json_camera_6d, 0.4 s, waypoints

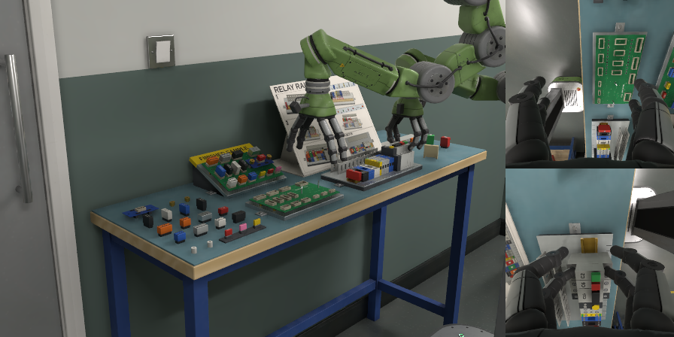R 486 -79 1837, 0 96 28, 68 20 -70, 62, tips 18 -39 147, 18 39 147, -18 29 146, -18 -29 146. L 158 -43 1446, 1 96 29, -66 -22 72, 126, tips 18 74 147, 18 -74 147, -18 -74 147, -18 74 147. Base. Camera 545, -1 -96 -29
{"right": {"position": [0.486, -0.079, 1.837], "rotation": [0.731, -0.197, 0.654, 0.683, 0.205, -0.701], "gripper": 0.062, "thumb": [0.018, -0.039, 0.147], "index": [0.018, 0.039, 0.147], "middle": [-0.018, 0.029, 0.146], "ring": [-0.018, -0.029, 0.146]}, "left": {"position": [0.158, -0.043, 1.446], "rotation": [-0.752, 0.198, -0.629, -0.659, -0.218, 0.720], "gripper": 0.126, "thumb": [0.018, 0.074, 0.147], "index": [0.018, -0.074, 0.147], "middle": [-0.018, -0.074, 0.147], "ring": [-0.018, 0.074, 0.147]}, "base": [0.000, 0.000, 0.000]}

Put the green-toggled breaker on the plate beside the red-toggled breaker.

{"right": {"position": [0.486, -0.081, 1.836], "rotation": [0.730, -0.210, 0.651, 0.683, 0.203, -0.701], "gripper": 0.062, "thumb": [0.018, -0.039, 0.147], "index": [0.018, 0.039, 0.147], "middle": [-0.018, 0.026, 0.147], "ring": [-0.018, -0.027, 0.147]}, "left": {"position": [0.157, -0.044, 1.446], "rotation": [-0.754, 0.199, -0.627, -0.657, -0.211, 0.723], "gripper": 0.126, "thumb": [0.018, 0.074, 0.147], "index": [0.018, -0.074, 0.147], "middle": [-0.018, -0.074, 0.147], "ring": [-0.018, 0.074, 0.147]}, "base": [0.000, -0.001, -0.001]}
